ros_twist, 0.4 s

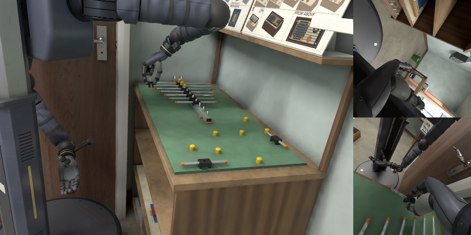R 419 -111 882, 0 0 -100, -68 74 0, 8, tips 15 30 124, 15 62 126, 7 44 69, -10 40 61, -21 40 56. L 0 -103 621, -67 -57 48, 5 61 79, 96, tips 15 12 123, 21 -106 124, 4 -106 125, -13 -107 122, -28 -104 102. Base. Camera -488 -865 1217, 77 51 -38, 58 -81 9

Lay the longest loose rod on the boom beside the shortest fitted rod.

right_twist: {linear: {x: 0.010, y: -0.111, z: 0.008}, angular: {x: 0.01, y: 0.01, z: -0.68}}
right_gripper: {position: 0.000}
right_thumb: {thumb_x: 0.000, thumb_y: 0.000, thumb_z: 0.000}
right_index: {index_x: 0.000, index_y: 0.000, index_z: 0.000}
right_middle: {middle_x: 0.000, middle_y: 0.000, middle_z: -0.009}
right_ring: {ring_x: 0.000, ring_y: 0.002, ring_z: -0.008}
right_little: {little_x: 0.000, little_y: 0.004, little_z: -0.007}
left_twist: {linear: {x: 0.000, y: 0.000, z: 0.000}, angular: {x: 0.00, y: 0.00, z: 0.00}}
left_gripper: {position: 0.096}
left_thumb: {thumb_x: 0.000, thumb_y: 0.000, thumb_z: 0.000}
left_index: {index_x: 0.000, index_y: 0.000, index_z: 0.000}
left_middle: {middle_x: 0.000, middle_y: 0.000, middle_z: 0.000}
left_ring: {ring_x: 0.000, ring_y: 0.000, ring_z: 0.000}
left_little: {little_x: 0.000, little_y: 0.000, little_z: 0.000}
cmd_vel: {linear: {x: 0.000, y: 0.000}, angular: {z: 0.000}}
